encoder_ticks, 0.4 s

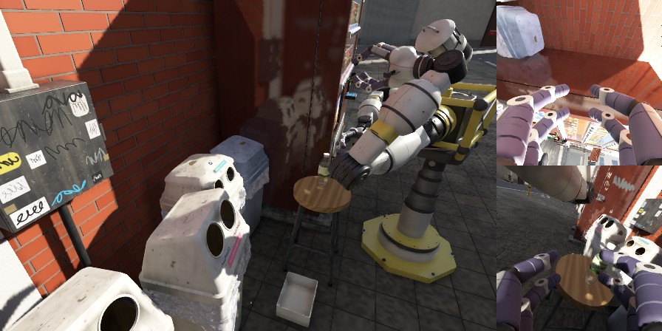R joints 93 6 -105 114 3 -2 148, 333 386 746, -29 93 -24, 85 36 37, 89, tips 29 -58 235, 29 57 234, -29 57 234, -29 -57 234. L joints 52 79 60 137 108 -110 -130, 275 568 1245, 98 -12 -13, 14 11 98, 45, tips 29 35 235, 29 -35 234, -29 -35 234, -29 36 235. Torso joints 337. Camera -319 1735 1440, 66 -57 -48, -66 -75 -1
3103,2112,855,3343,2084,2030,3732,89,29,-58,235,29,57,234,-29,57,234,-29,-57,234,2643,2942,2731,3607,3281,799,567,45,29,35,235,29,-35,234,-29,-35,234,-29,36,235,337

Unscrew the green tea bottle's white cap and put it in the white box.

2954,2109,908,3339,2067,1924,3718,89,29,-58,235,29,58,234,-29,58,234,-29,-58,234,2540,3047,2587,3589,3385,800,467,45,29,35,235,29,-35,234,-29,-35,234,-29,35,234,337
